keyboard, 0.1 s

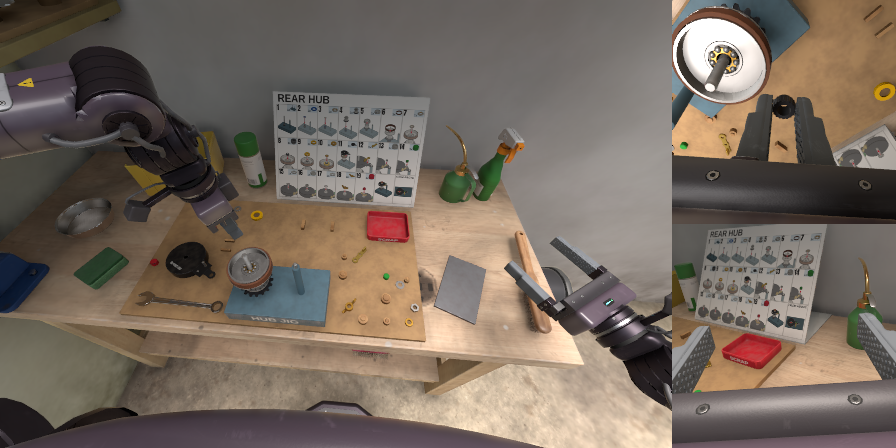R 359 408 258, -44 0 90, 90 0 44, 110. L -201 411 324, 12 99 10, -59 -1 81, 17. Base. Camera 623, 0 78 63, 100 0 0

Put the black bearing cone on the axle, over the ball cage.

L> d9 r5 s13 x8
